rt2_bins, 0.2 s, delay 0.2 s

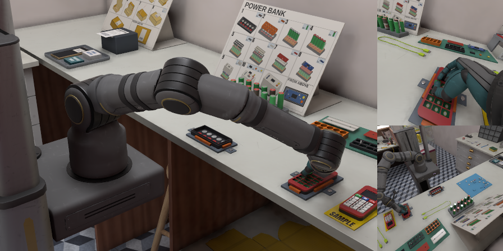R 453 -297 20, 3 56 -83, 100 -5 0, 1, tips 15 28 92, 16 46 92, 6 36 58. Base. Camera -417 -909 640, 57 70 -44, 77 -63 0

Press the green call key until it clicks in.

0 128 128 128 128 128 128 240 128 129 127 128 128 128 128 128 130 128 128 128
